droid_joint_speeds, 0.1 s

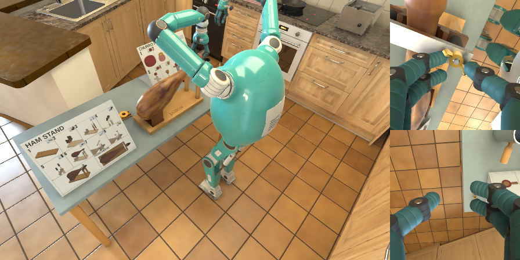R joints 126 75 -117 68 -58 89 101, 517 -420 1142, 3 2 -100, 2 100 2, 34, tips 0 -26 145, 12 25 147, -12 25 147. L joints 122 46 -77 112 -61 86 -72, 317 9 1120, -1 0 -100, -96 -28 1, 19, tips 0 19 146, 12 -17 147, -12 -17 146. Torso joints 483. Base. Camera -448 884 1788, 44 -50 -75, -72 -69 5

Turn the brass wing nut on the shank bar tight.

[0.00, 0.01, 0.00, 0.02, 0.00, 0.00, 0.01, 0.73, 0.000, 0.000, 0.000, 0.000, 0.000, 0.000, 0.000, 0.000, 0.000, 0.18, 0.06, -0.09, 0.01, 0.12, -0.05, 0.90, 0.87, 0.000, 0.000, 0.000, 0.000, 0.000, 0.000, 0.000, 0.000, 0.000, 0.001, 0.000, 0.000, 0.00]
